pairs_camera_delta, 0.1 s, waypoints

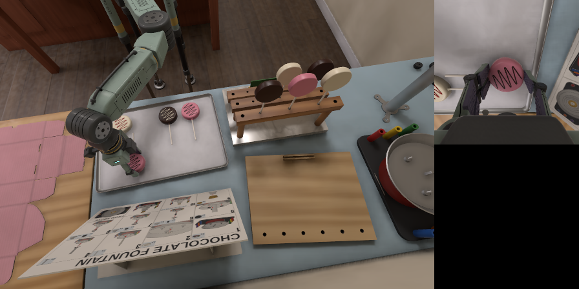R -276 60 698, 4 42 91, 20 89 -42, 65. Base. Camera 694, -4 -40 -92

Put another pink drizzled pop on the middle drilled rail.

position x=+6 y=-33 z=-21 rotation rx=-6.8 ry=+1.0 rz=-0.2 grip=-4 | base forward=+0 left=+0 turn_left=+0.0
